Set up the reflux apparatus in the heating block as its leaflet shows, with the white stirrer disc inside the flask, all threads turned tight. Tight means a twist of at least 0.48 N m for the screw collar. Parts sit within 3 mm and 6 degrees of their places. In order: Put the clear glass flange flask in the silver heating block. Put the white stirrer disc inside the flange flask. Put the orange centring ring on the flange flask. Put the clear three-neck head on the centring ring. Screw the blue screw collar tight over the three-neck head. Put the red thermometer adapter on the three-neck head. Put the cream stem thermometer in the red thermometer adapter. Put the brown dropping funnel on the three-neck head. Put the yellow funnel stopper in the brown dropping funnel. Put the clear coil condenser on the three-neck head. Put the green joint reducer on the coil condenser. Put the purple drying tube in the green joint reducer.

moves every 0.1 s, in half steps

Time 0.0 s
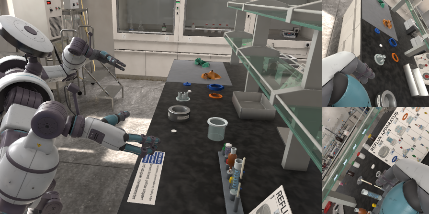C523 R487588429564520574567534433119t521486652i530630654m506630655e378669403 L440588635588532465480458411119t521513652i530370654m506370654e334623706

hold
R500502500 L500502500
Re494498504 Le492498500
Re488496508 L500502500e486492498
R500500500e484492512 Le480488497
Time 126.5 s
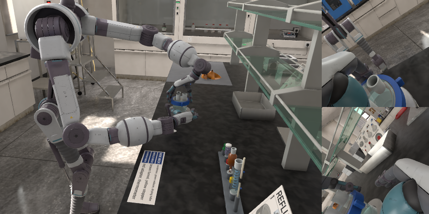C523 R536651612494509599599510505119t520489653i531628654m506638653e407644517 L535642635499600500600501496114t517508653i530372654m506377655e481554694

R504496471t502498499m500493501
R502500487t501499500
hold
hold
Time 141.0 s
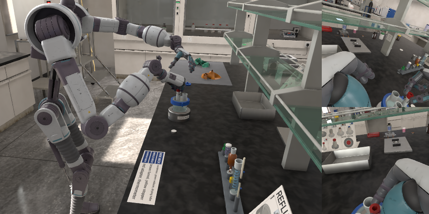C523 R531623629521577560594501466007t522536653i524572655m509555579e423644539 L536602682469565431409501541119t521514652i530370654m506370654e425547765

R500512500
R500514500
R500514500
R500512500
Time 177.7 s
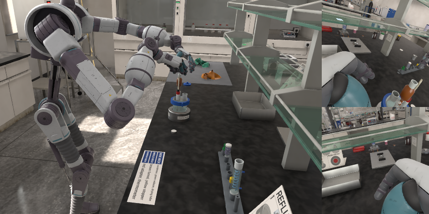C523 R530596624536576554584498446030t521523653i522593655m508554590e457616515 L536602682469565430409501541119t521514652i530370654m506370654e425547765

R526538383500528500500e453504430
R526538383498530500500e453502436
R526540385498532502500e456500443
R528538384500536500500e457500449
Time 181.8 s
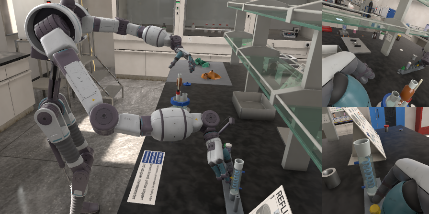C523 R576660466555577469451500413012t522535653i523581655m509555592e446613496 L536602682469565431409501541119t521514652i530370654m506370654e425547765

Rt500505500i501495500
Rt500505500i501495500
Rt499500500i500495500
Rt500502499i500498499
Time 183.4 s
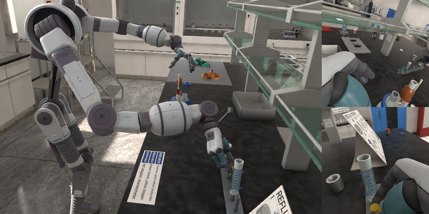C523 R575648471557577471454500411005t521539653i524575654m509554581e444613492 L536602682469565430409501541119t521514652i530370654m506370654e425547765

R472452604500474500500e469508480
R468454614500470502500e468510482
R468454616500466502500e472508483
R468452618500464500500e475504485
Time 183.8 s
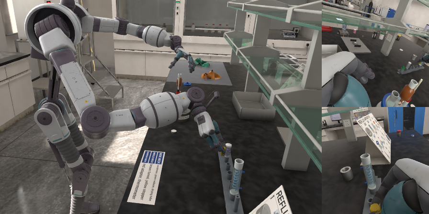C523 R569638493561577482472499404005t521539653i524575654m509555579e438614489 L536602682469565430409501541119t521514652i530370654m506370654e425547765

R469452620500462500500e478502484
R468452618500460502500e482498483
R470452616500458502500e487496484
R470450618502456502500e491494485
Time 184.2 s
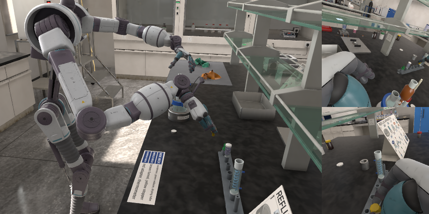C523 R563628517564577498498499400005t521539653i524575654m509555579e435614486 L536602682469565430409501541119t521514652i530370654m506370654e425547765

R470452618502454502500e496494489
R470454618502452502500e500492490
R470452618500452500500e505490493
R470450618500456500500e512492500
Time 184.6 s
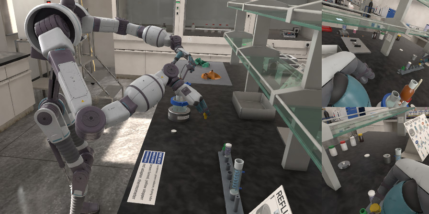C523 R557620538561577515525499403005t521539653i524575654m509555579e435612484 L536602682469565430409501541119t521514652i530370654m506370654e425547765

R470452618502460502500t503511498m500501499e521496512
R473452620502464502500e529498523
R473452620502464502500e533500530
R471452620502464502500e537500533
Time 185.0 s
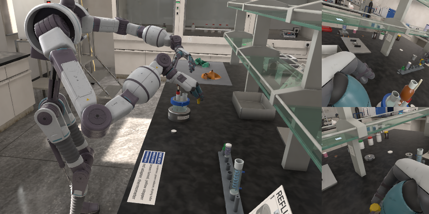C523 R551609565554578532552499415006t522540654i524575654m509556578e440612488 L536602682469565430409501541119t521514652i530370654m506370654e425547765

R471454620502462502500e540500535
R471454622502462500500e542496539
R473454622500460500500e543494540
R473456622500456500500e543492542
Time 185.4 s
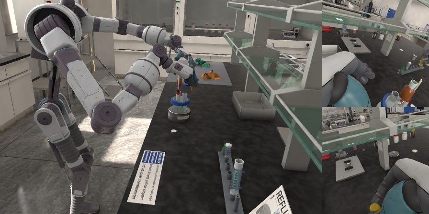C523 R544599590544578545572499430006t522540654i524575654m509556578e449611496 L536602682469565431409501541119t521514652i530370654m506370654e425547765

R473460622500454502500e543490542
R473462622502452502500e543490540
R475462619502448502500e542484538
R476472617502450502500e539488543
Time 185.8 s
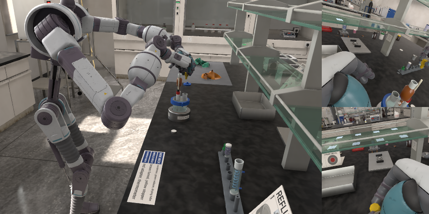C523 R538592615527578556590500457006t522540654i524575654m509556578e458609505 L536602682469565431409501541119t521514652i530370654m506370654e425547765

R476478615502458502500e539492553
R477486609502468502500e534498558
R480494594502476500500e527500554
R487504566502484500500
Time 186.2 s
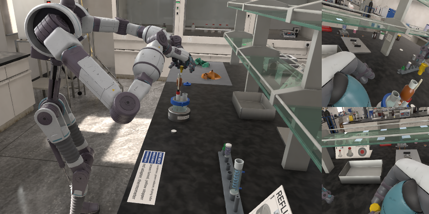C523 R534589634513578560597500478006t522540654i524575654m509556578e465608516 L536602682469565431409501541119t521514652i530370654m506370654e425547765

R492514534
R498516511
hold
hold
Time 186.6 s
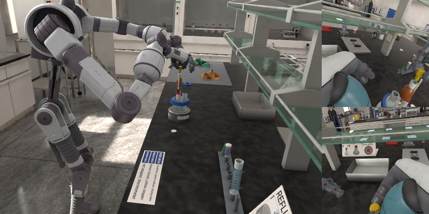C523 R532591640511578561598500483006t522540654i524575654m509556578e465609518 L536602682469565431409501541119t521514652i530370654m506370654e425547765

hold
hold
R500502502
R498506502502500500500
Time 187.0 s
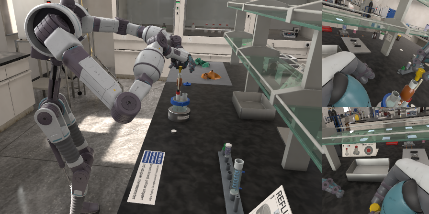C523 R532591641511578562598500483006t522540654i524575654m509556578e465609518 L536602682469565430409501541119t521514652i530370654m506370654e425547765

R496510503505500497500
R496512501
R498512500
R500510502
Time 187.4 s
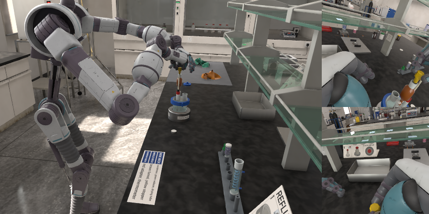C523 R532593641512576564598499483006t522540654i524575654m509556578e463611517 L536602682469565431409501541119t521514652i530370654m506370654e425547765

R500512502
R500512500
R500512500
R500512500
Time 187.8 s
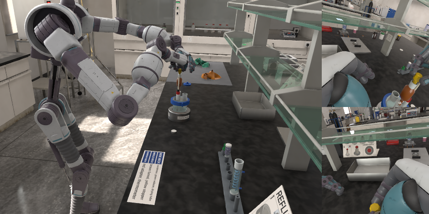C523 R532595641512576564598499483006t522540654i524575654m509556578e462612517 L536602682469565430409501541119t521514652i530370654m506370654e425547765

R500512500
R500512500
R500512500
R500512500
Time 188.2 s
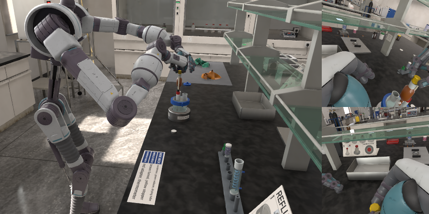C523 R532598641512576564598499483006t522540654i524575654m509556578e460613517 L536602682469565431409501541119t521514652i530370654m506370654e425547765

R500512500
R500510500
R500500500t500510497i501491498
hold
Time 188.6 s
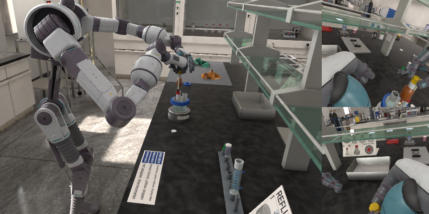C523 R532598641512576564598499483006t523540654i524575654m509556578e460614516 L536602682469565431409501541119t521514652i530370654m506370654e425547765

hold
R500500502
hold
hold
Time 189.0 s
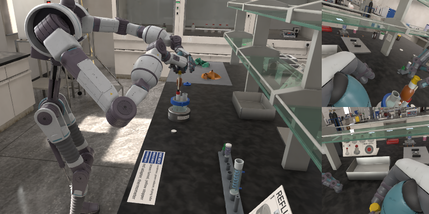C523 R532598641512576564598499483005t522540653i524576655m509556578e460614517 L536602682469565431409501541119t521514652i530370654m506370654e425547765

Rt501507498i501493498
R500498500t500502500i500498500
Rt500499500i500501500
R500496500
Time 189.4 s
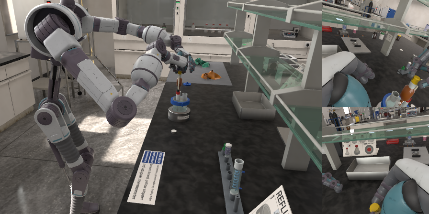C523 R532598641512576564598499483008t521538654i523577655m509556578e460614517 L536602682469565431409501541119t521514652i530370654m506370654e425547765

R499490496t500499500i500501500
R500478490i500501500
R499464476t501497500i500503500
R502456459t500493500i499506500m500500502
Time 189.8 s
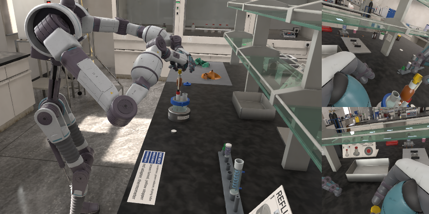C523 R531592638512576564598499483011t521536654i523579655m509556578e461612516 L536602682469565430409501541119t521514652i530370654m506370654e425547765

R507468431t500491500i498509500m500498508e491476443
R514488405500502500500t500490500i499511500m500498510e473478418
R520508386500504500500t500490500i499511500m500498509e454482401
R523516377500504500500t500489500i499511500m499500506e443482397
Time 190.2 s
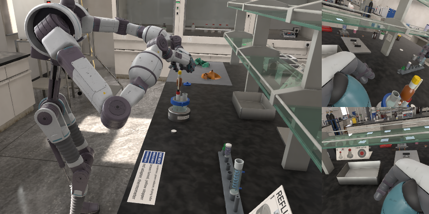C523 R535591619513576563598499481028t521524654i522593655m509554589e456608501 L536602682469565430409501541119t521514652i530370654m506370654e425547765

R524516375500504500500m499501504e439478398
R524518375500506500500m500501503e435474401
R524520377500506500500e435470407
R525518377502506500500t500499500m500500501e433464411
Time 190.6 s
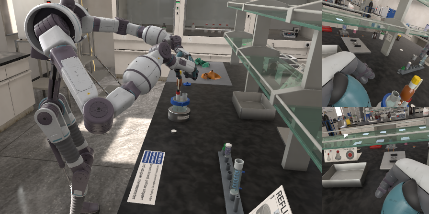C523 R539594594516576563597499477038t521518654i521598655m509555593e444603482 L536602682469565430409501541119t521514652i530370654m506370654e425547765

R524518375502506500500
R522520373500508502500
R524516375500508500500
R524516377500508500500
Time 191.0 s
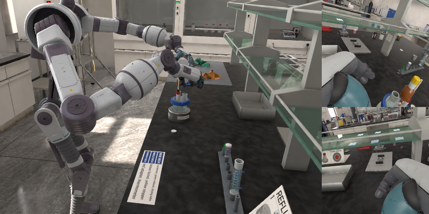C523 R544598568519576563596499472038t521518654i521598655m508554593e430595466 L536602682469565431409501541119t521514652i530370654m506370654e425547765

R525520377500506500500e440446436
R524520377500506500500e445440440
R524518375500508500500
R524518375500508500500
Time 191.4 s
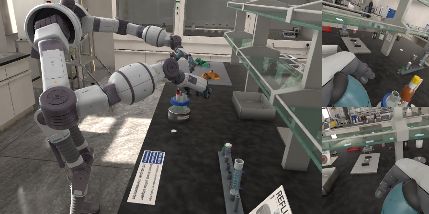C523 R549602543521576562595499468038t521518654i521598655m508554593e419583454 L536602682469565431409501541119t521514652i530370654m506370654e425547765

R524516375500508500500
R525518377502508500500
R525520377502508500500
R525520377500508500500
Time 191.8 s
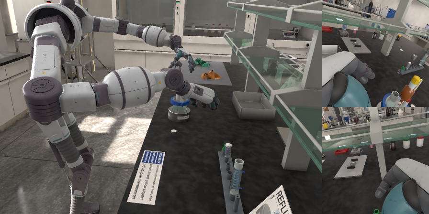C523 R553605521524575561593500464038t521518654i521598655m508554593e411573447 L536602682469565430409501541119t521514652i530370654m506370654e425547765

R524518375500508500500
R524518375500508500500e484456483
R524518375500508500500
R524516375500508500500
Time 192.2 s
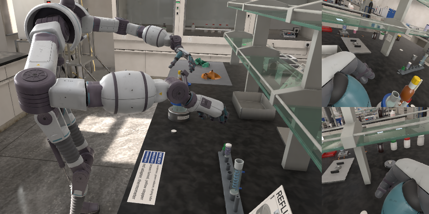C523 R559609493528575560591500459038t521518654i521598655m508554593e408565443 L536602682469565430409501541119t521514652i530370654m506370654e425547765

R524520375500508500500
R526518376500508500500
R526518376
R525518377500506500500
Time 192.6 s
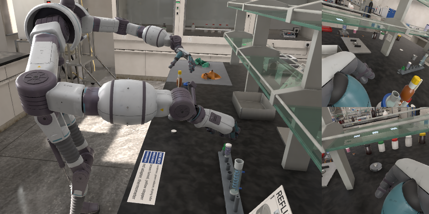C523 R564613467530575560589500455038t521518654i521598655m508554593e409566444 L536602682469565431409501541119t521514652i530370654m506370654e425547765

R525518377500506498500
R523516379498506498500
R520516396498506500500
R518512415
